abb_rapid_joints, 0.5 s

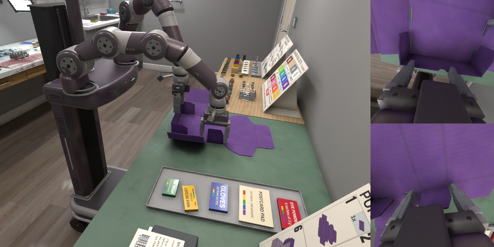R joints -10 61 16 51 0 51 -85, 590 -94 28, 1 1 -100, 100 8 1, 90. L joints -25 26 24 100 0 30 30, 400 27 88, -1 0 -100, 8 -100 0, 88. Torso joints 687. Base. Camera 662 -918 574, -20 84 -51, 96 26 5
T_ROB_R: MoveAbsJ [-10.0,60.5,16.3,51.1,0.5,51.3,-84.8], vmax, fine, tool0;
T_ROB_R: g_MoveTo 90.3;
T_ROB_L: MoveAbsJ [-25.3,25.7,24.3,100.3,0.3,30.0,29.6], vmax, fine, tool0;
T_ROB_L: g_MoveTo 87.6;
Set_torso [687.4];
Set_base [0.0,0.0,0.0];

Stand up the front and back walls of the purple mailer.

T_ROB_R: MoveAbsJ [-10.1,60.7,16.4,51.1,0.5,51.2,-85.2], vmax, fine, tool0;
T_ROB_L: MoveAbsJ [-25.2,26.6,24.8,100.0,0.2,28.8,30.0], vmax, fine, tool0;
T_ROB_L: g_MoveTo 87.9;
